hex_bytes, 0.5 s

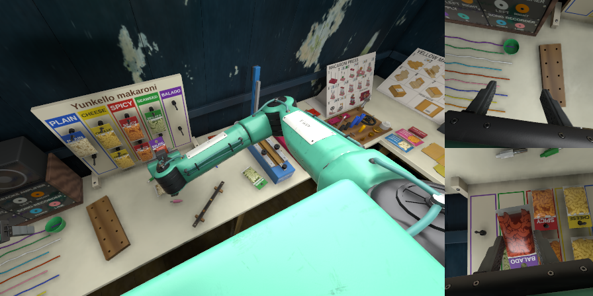R -222 559 424, -39 49 78, -87 8 -49, 48. L -539 515 115, -15 94 31, 90 0 43, 73. Base. Camera 748, 1 77 63, 100 -1 0

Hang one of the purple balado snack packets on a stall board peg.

5E142587D84738D8BF93080080080080080080056E800800800
